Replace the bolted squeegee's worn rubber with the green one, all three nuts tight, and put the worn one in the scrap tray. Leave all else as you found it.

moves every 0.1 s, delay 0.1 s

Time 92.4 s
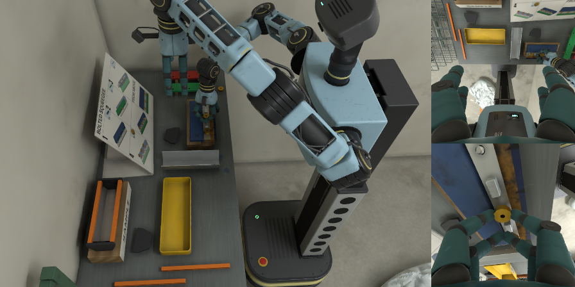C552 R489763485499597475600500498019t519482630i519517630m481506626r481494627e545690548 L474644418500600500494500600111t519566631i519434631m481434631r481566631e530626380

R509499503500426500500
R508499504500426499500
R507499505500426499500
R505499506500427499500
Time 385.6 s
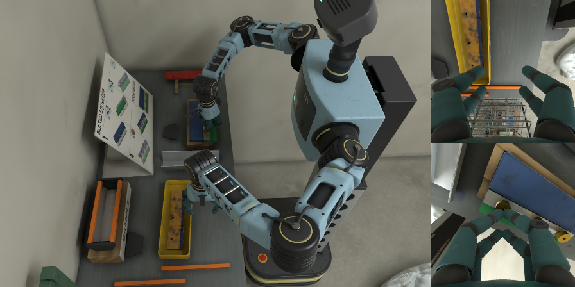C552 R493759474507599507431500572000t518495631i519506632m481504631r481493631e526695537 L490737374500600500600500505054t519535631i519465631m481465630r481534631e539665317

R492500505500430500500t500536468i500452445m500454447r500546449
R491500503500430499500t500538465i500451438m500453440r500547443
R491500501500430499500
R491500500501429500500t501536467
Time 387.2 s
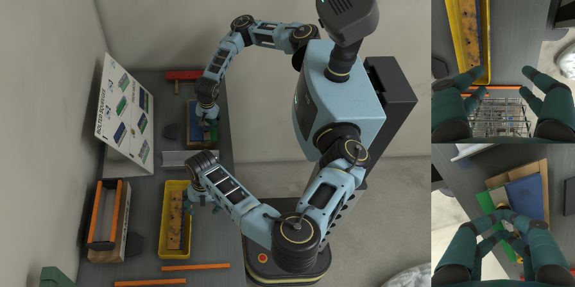C552 R492760474504600508411499546000t519496630i519504631m481503630r481494630e526696537 L490737374500600500600500505054t519535631i519465631m481465630r481534631e539665318

R509507494501581499500
R508507493501581498500
R506507492501581498500
R504507491500581498500
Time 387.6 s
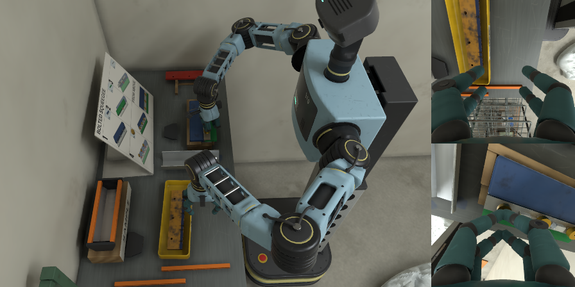C552 R494760471508600501481500598000t519496630i519504631m481503630r481494630e527699537 L490737373500600500600500505054t519535631i519465631m481465630r481534631e539665317

R501507491500581498500
R500507491500581498500
R497507492499581498500
R496507493499581499500
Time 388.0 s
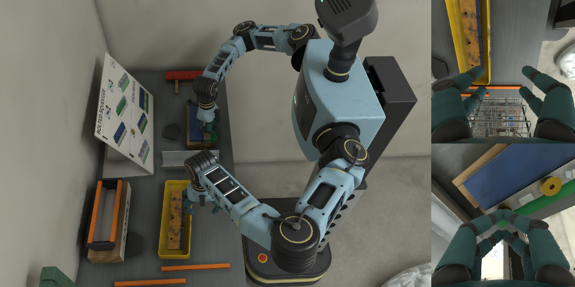C552 R492760468506600494565501576000t519496630i519504631m481503630r481494630e529702537 L490737374500600500600500505054t519535631i519465631m481465630r481534631e539665317

R494507494498581499500
R493507496498581499500
R492507498498581499500
R491507500498581500500
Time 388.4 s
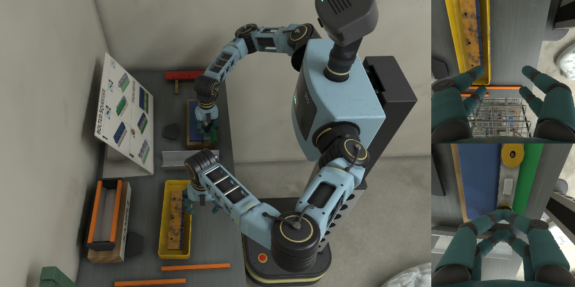C552 R489760467498600491600501496000t519496630i519504631m481503630r481494630e531705536 L490737374500600500600500505054t519535631i519465631m481465630r481534631e539665318

R492507502498581500500e506511498
R492507504498581501500e505511497
R493507506498581501500t500538466
R494507508498581502500
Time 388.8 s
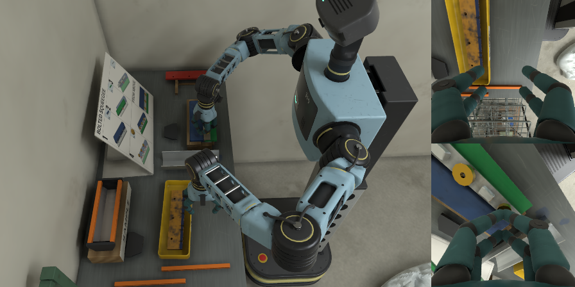C552 R487760469492600495559501419000t519496630i519504630m481503630r481494630e532708535 L490737374500600500600500505054t519535631i519465631m481465630r481534631e539665318

R496507509498581502500
R498507509499577502500
R499507507499556502500
R499507505500532502500
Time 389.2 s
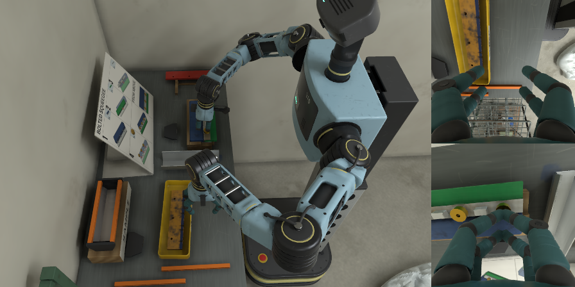C552 R486760472491600502480500402000t519496630i519504630m481503630r481494630e534712533 L490737374500600500600500505054t519535631i519465631m481465630r481534631e539665318

Ri500453441
hold
hold
hold
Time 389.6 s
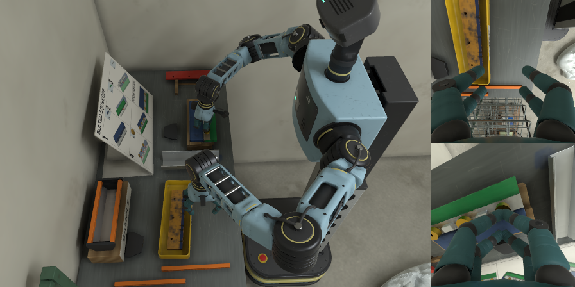C552 R486760472490599503470500405000t519496630i519504630m481503630r481494630e534713533 L490737374500600500600500505054t519535631i519465631m481465630r481534631e539665318

R498501497500477501500t500535471i500455450m500455449r500545452
R498497494500452500500t500532476i500458459m500458458r500541461
R500496491500431500500t500527482i500462468m500463468r500536470
R503496490500424500500t500523486i500466474m500467474r500532476
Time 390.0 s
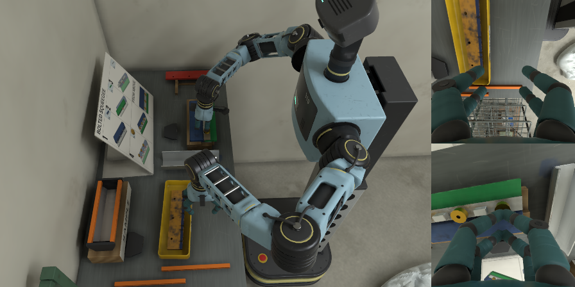C552 R485760470491600499511500401000t519496630i519505631m481503630r481494630e533711534 L489737374500600500600500505054t519535631i519465631m481465630r481534631e539665318

R507497490500422501500t500521487i500467476m500469477r500530479
R510498491500421501500t500520489i500469479m500471480r500528481
R511499493500421500500t500519490i500470480m500472481r500527483
R511500495500421500500t500518490i500471481m500473482r500526483
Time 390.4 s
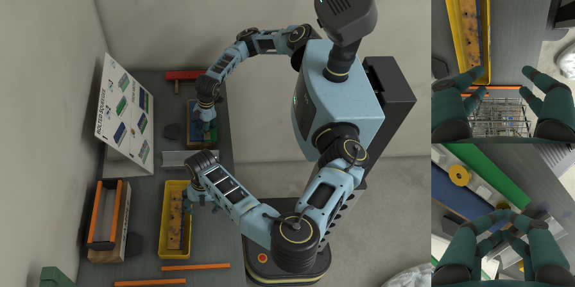C552 R488759467494599492584500446000t519496630i519506632m481503631r481494630e532707536 L490737374500600500600500505054t519535631i519465631m481465630r481534631e539665317

R511500498500421499500i500472482m500474483r500525485
R512500500500421499500t500517491r500524485
R512499503500421499500i500473483m500475484
R512500505500421499500
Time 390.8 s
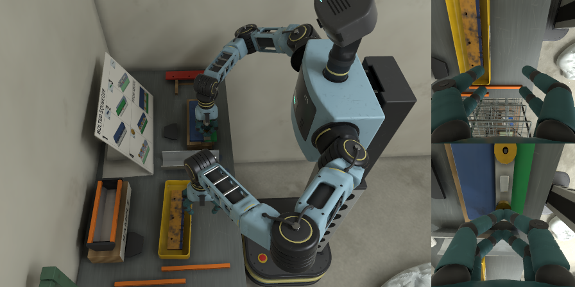C552 R491759466503599491595500531000t519496630i519506632m481503631r481493631e530704537 L490737374500600500600500505054t519535631i519465631m481465630r481534631e539665317

R510500508500421500500
R508500509500421500500
R506500511500421499500m500476484r500523485
R504499511500421499500r500523485
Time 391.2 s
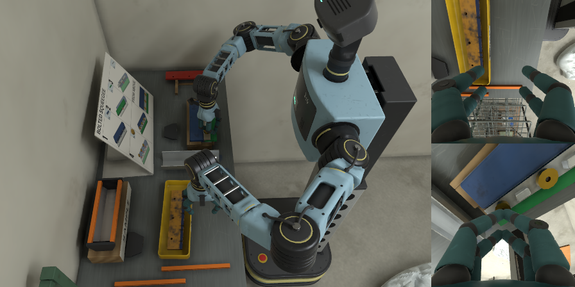C552 R494760469509600497535500594000t519496630i519506632m481503631r481493631e529701537 L490737374500600500600500505054t519535631i519465631m481465630r481534631e539665317

R501499512500421499500r500523486
R499500511500421499500i500474483
R496499511500421499500
R494500510500421499500t500516491
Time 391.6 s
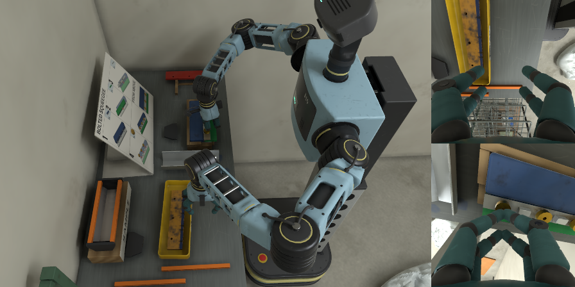C552 R494759473509599506449500586000t519496630i519506632m481503631r481493630e527698537 L490737374500600500600500505054t519535631i519465631m481465630r481534631e539665317

R492499508500421500500e494487500
R491500505500421500500
R490499503500421500500
R490500500500421499500
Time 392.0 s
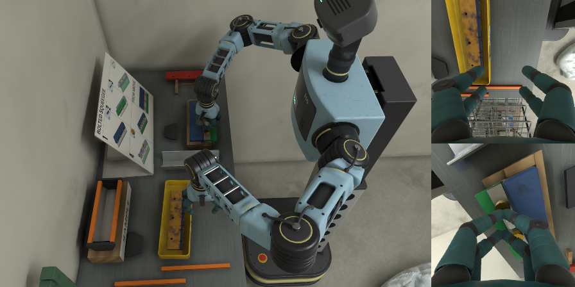C552 R491760475501599510401500514000t519496630i519506632m481503631r481493630e525694537 L490737374500600500600500505054t519535631i519465631m481465630r481534631e539665317

R490499498501421499500
R490500496500425500500
R494505496500446500500m500476485
R498509498500474500500
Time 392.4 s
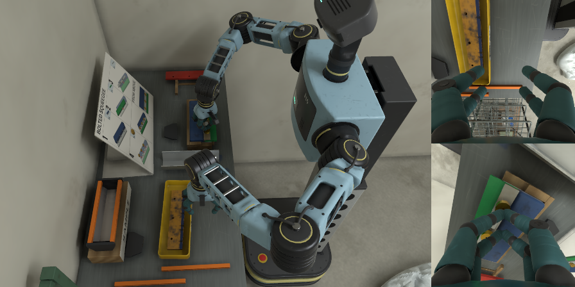C552 R487760474493599508423500436000t519496630i519506632m481503631r481493630e525692537 L490737374500600500600500505054t519535631i519465631m481465630r481534631e539665317

R503509502500514500500
R508508504500546500500i500474484
R511507505500568500500t500517491
R512507504501577500500
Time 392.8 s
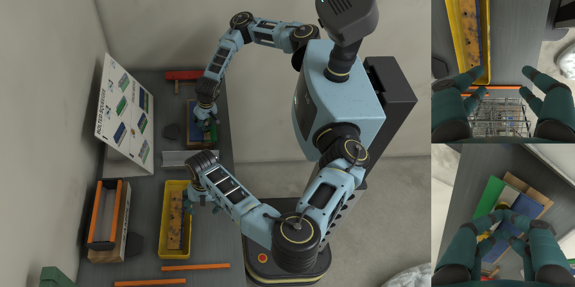C552 R488760475496600509407499463000t519496630i519505630m481503631r481493630e525693537 L490737374500600500600500505054t519535631i519465631m481465630r481534631e539665317

R512507502501580500500
R512507500501581500500
R512507497501581500500
R511507495501581499500
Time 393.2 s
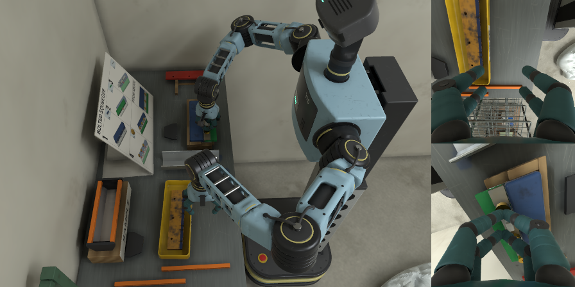C552 R492760474504600508413499549000t518496630i519505631m481503631r481493630e526696537 L490737374500600500600500505054t519535631i519465631m481465630r481534631e539665318

R509507493501581499500
R507507491501581499500
R505507491501581499500
R503507490500581498500
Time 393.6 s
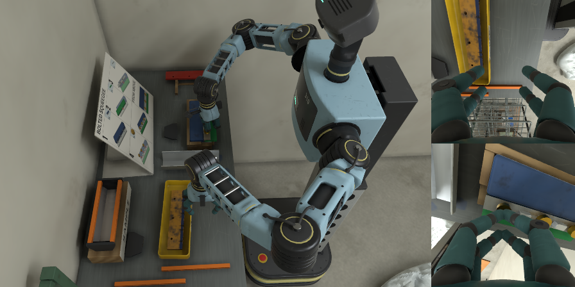C552 R494760471508600502484500599000t518496630i519505631m481503631r481493630e528700537 L490737374500600500600500505054t519535631i519465631m481465630r481534631e539665317

R500507490499581498500
R498507491499581498500
R496507492499581499500e506509499
R495507493499581499500e506509499
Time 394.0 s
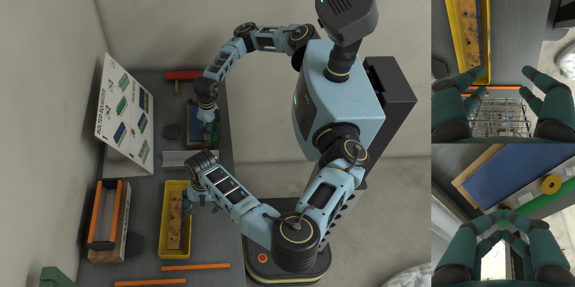C552 R493761468506600494567501574000t519496630i519505630m481503631r481493630e530703536 L490737374500600500600500505054t519535631i519465631m481465630r481534631e539665317

R493507495498581499500i500475485e506509499
R492507496498581499500
R491507499498581499500
R491507501498581500500
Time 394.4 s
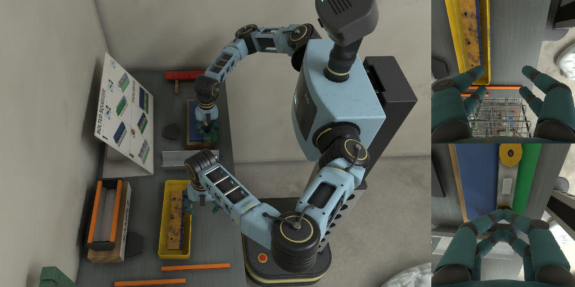C552 R489761467498600491600501493000t519495630i519505630m481503631r481493630e531705536 L490737374500600500600500505054t519535631i519465631m481465630r481534631e539665318

R491507503498580500500
R492507505498580501500
R493507507498581501500
R495507508498581502500
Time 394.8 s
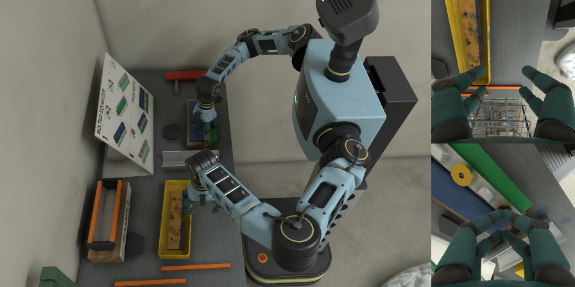C552 R487761469492600495557501418000t519495630i519505630m481503631r481493630e533709535 L490737374500600500600500505054t519535631i519465631m481465630r481534631e539665318

R497507509499581502500
R499507510499577502500
R499507507499557502500
R499507504
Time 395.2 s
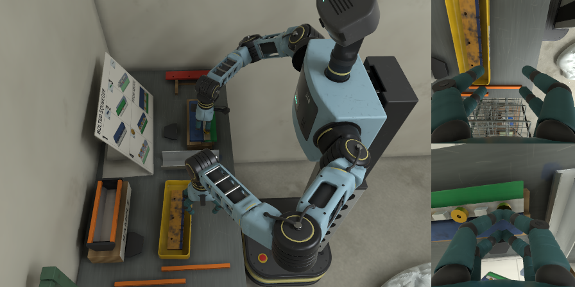C552 R486761472491600503478501402000t519495630i519505630m481503631r481493630e535714533 L490737374500600500600500505054t519535631i519465631m481465630r481534631e539665318

hold
hold
hold
hold
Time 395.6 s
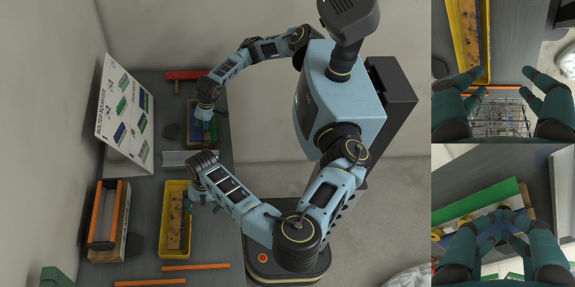C552 R486761472491600503468500405000t519495630i519505630m481503631r481493630e535715532 L490737374500600500600500505054t519535631i519465631m481465630r481534631e539665318

R498502497500477501500
R498497493500452501500
R499496490500432501500
R503496489500424501500
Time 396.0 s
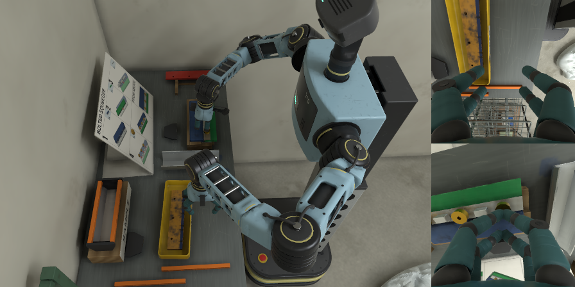C552 R485760470490600499508500400000t519496630i519506631m481503631r481493630e534712534 L489737374500600500600500505054t519535631i519465631m481465630r481534631e539665318

R507497490500422500500
R510498492500421500500
R510499493500421500500
R510500495500421500500
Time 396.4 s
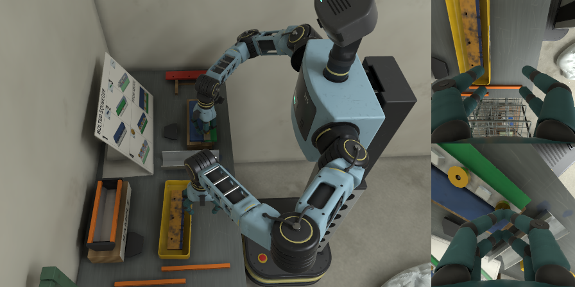C552 R488759467494599492583500444000t519496630i519506631m481503631r481493630e533708536 L490737374500600500600500505054t519535631i519465631m481465630r481534631e539665317

R511500497500421499500
R512500500500421499500
R513500502500421499500
R512500505500421499500
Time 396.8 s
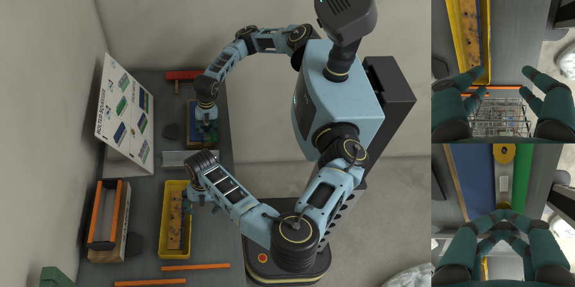C552 R491760466503600491596500529000t519496630i519506631m481503631r481493630e531705536 L490737374500600500600500505054t519535631i519465631m481465630r481534631e539665317

R511499507500421499500
R508499509500421500500
R506500511500421499500
R504500512500421499500
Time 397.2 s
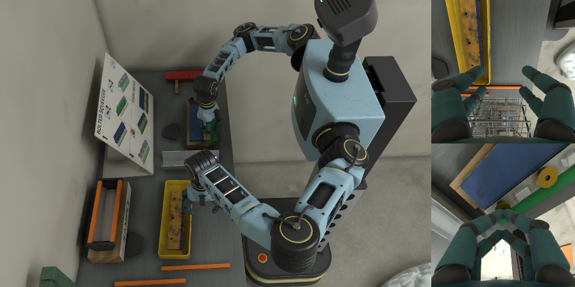C552 R494760469509600497537500593000t519496630i519506631m481503631r481493630e529702537 L490737374500600500600500505054t519535631i519465631m481465630r481534631e539665317

R501499512500421499500
R499499512500421499500
R496500511500421499500
R494500509500421499500
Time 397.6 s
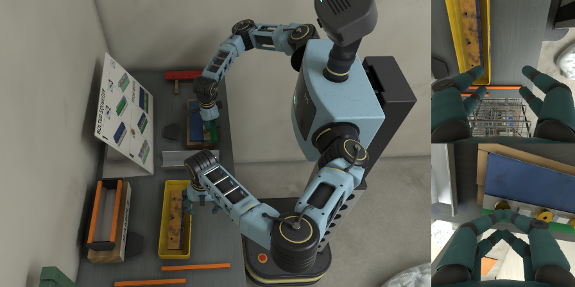C552 R494760473509599505451500587000t519496630i519506631m481503631r481493630e527699536 L490737374500600500600500505054t519535631i519465631m481465630r481534631e539665317

R492500507500421500500
R491499506500420500500
R490499503500420500500
R490499501500421499500
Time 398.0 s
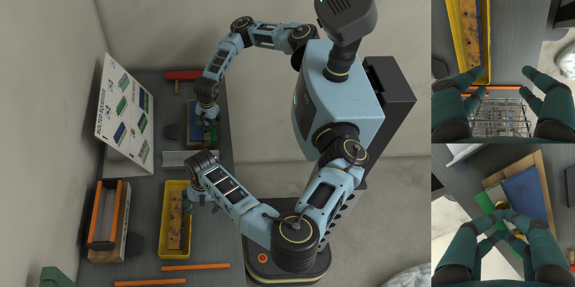C552 R491760475501599510401500515000t519496630i519506631m481503631r481493630e526696537 L490737374500600500600500505054t519535631i519465631m481465630r481534631e539665317

R490499498500421499500
R491500496501425499500
R494505496500446500500
R498509498500474500500
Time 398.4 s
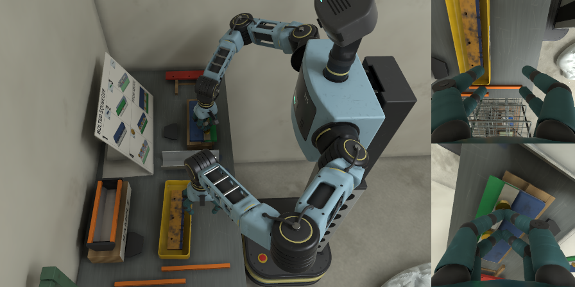C552 R487760474494599508422500437000t519496630i519506631m481503631r481493630e525693537 L490737374500600500600500505054t519535631i519465631m481465630r481534631e539665317

R503509502500514500500
R508508504500546500500e500505498
R511508505500568500500
R512507504501577500500
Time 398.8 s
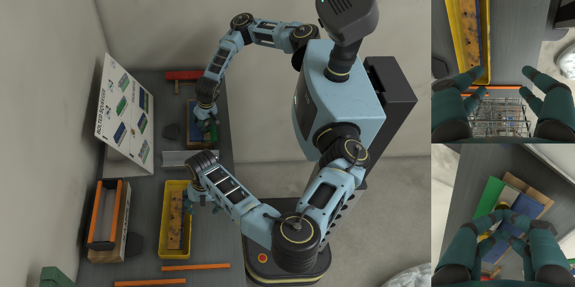C552 R488761475496600509406499465000t519496630i519505631m481503631r481493630e525694537 L490737374500600500600500505054t519535631i519465631m481465630r481534631e539665317

R512507502501580500500
R512507500501581500500
R512507497501581500500
R511507495501581499500
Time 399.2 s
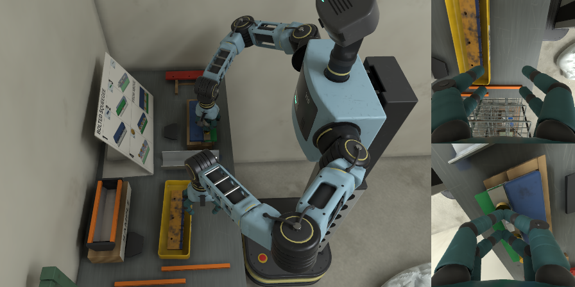C552 R492761474504600508414500551000t518496630i519505631m481503631r481493630e527697537 L490737374500600500600500505054t519535631i519465631m481465630r481534631e539665318

R509507493501581499500
R507507491501581499500
R505507490501581498500
R503507490500581498500
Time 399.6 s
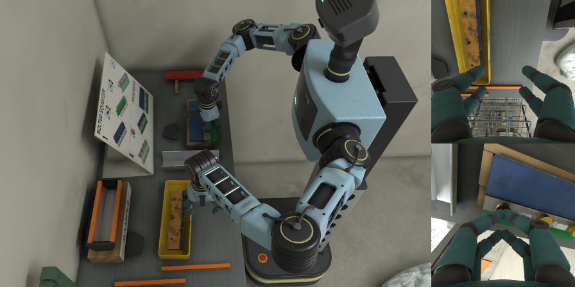C552 R494761471508600501486500599000t518496630i519505631m481503631r481493630e528700536 L490737374500600500600500505054t519535631i519465631m481465630r481534631e539665318

R500507490499581498500
R498507491499581499500
R496507492499581499500
R494507493499581499500
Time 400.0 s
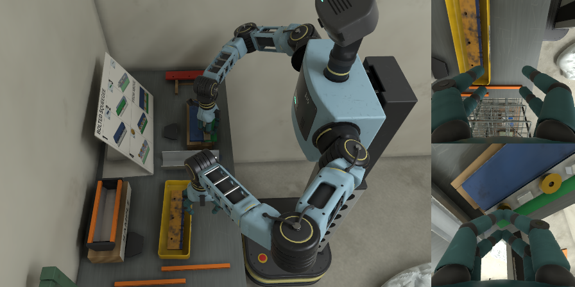C552 R493761468505600494569501573000t519496630i519505631m481503631r481493630e530704536 L490737374500600500600500505054t519535631i519465631m481465630r481534631e539665317

R493507494499581499500
R491507496498581499500
R491507499498581499500
R491507501497581500500
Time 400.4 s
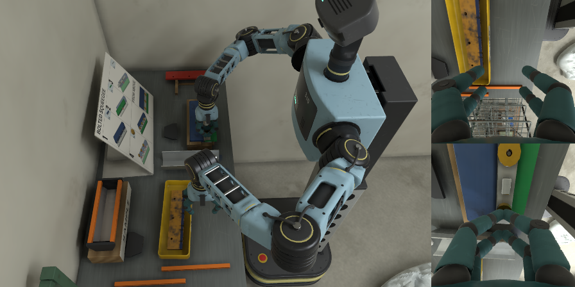C552 R489761467498600492600501491000t519496630i519505630m481503631r481493630e532707536 L490737374500600500600500505054t519535631i519465631m481465630r481534631e539665318

R491507503498581501500
R492507505498580501500
R493507507498580501500e507513495
R495507509498581502500e507513495
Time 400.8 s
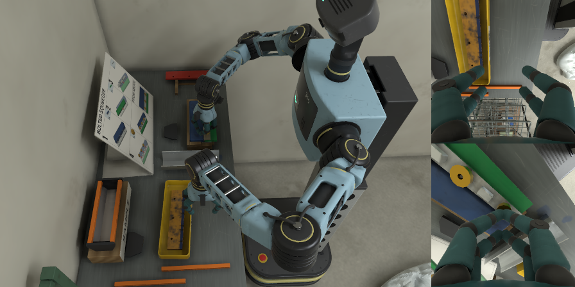C552 R487761469492600496556501417000t519495630i519505630m481503631r481493630e534711534 L490737374500600500600500505054t519535631i519465631m481465630r481534631e539665318

R497507510499581502500
R499507510499577502500
R499507508499556502500
R499507505499533502500
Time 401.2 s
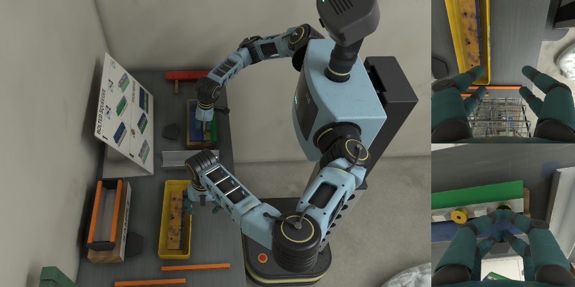C552 R486761472491600503476501403000t519495630i519505630m481503631r481493630e535715532 L490737374500600500600500505054t519535631i519465631m481465630r481534631e539665318

R499507502
R499507501500505501500
hold
hold
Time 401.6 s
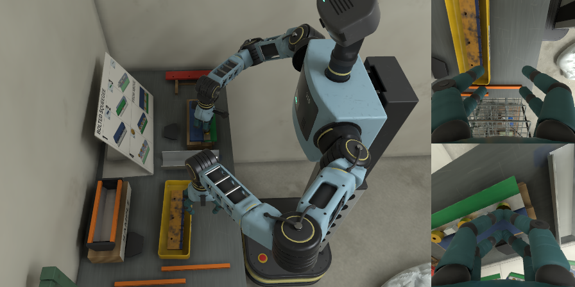C552 R486761472491600503466500406000t519495630i519505630m481503631r481493630e536716532 L490737374500600500600500505054t519535631i519465631m481465630r481534631e539665318

R498501497500477501500
R498497493500453501500
R499496490500434501500
R502496490500427501500
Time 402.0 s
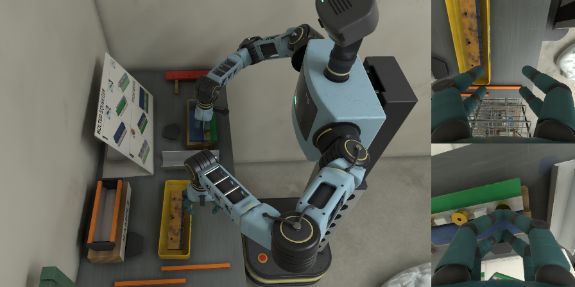C552 R485760470490600499505500400000t519496630i519506631m481503631r481493630e535713533 L489737374500600500600500505054t519535631i519465631m481465630r481534631e539665318

R506497490500425501500
R508498491500424500500
R510499493500424500500
R510500495500423499500
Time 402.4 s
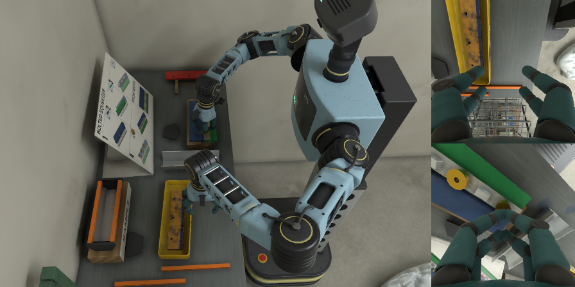C552 R487760467493599492579500438000t519496630i519506631m481503631r481493630e533709535 L490737374500600500600500505054t519535631i519465631m481465630r481534631e539665317

R511500497500423499500
R512500499500424499500
R512500501500424500500
R512500503500424500500
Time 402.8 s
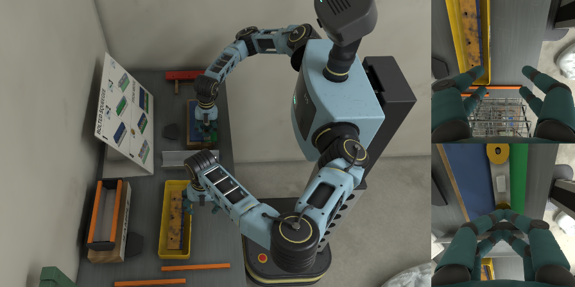C552 R491760466502600490598500520000t519496630i519506631m481503631r481493630e531706536 L490737374500600500600500505054t519535631i519465631m481465630r481534631e539665317

R511500506500423499500
R509499508500423499500
R507499510500424499500
R505500511500424499500
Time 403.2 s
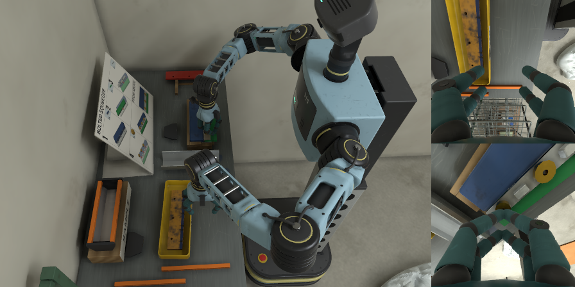C552 R494760468509600495548500588000t519496630i519506631m481503631r481493630e529703536 L490737374500600500600500505054t519535631i519465631m481465630r481534631e539665317

R503500512500424499500
R500499512500423499500
R498499511500423499500
R496499510500424500500
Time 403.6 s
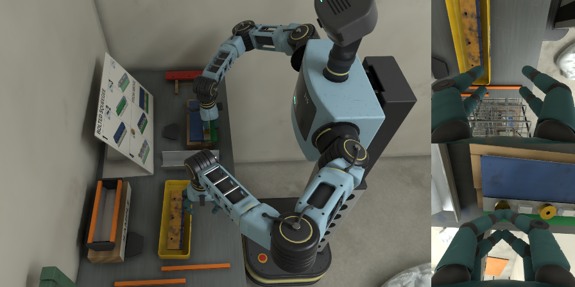C552 R494760472510599504464500593000t519496630i519506631m481503631r481493630e528700536 L490737374500600500600500505054t519535631i519465631m481465630r481534631e539665317

R494500508500424500500
R493500507500424500500
R491500505500424499500
R490499503501424499500
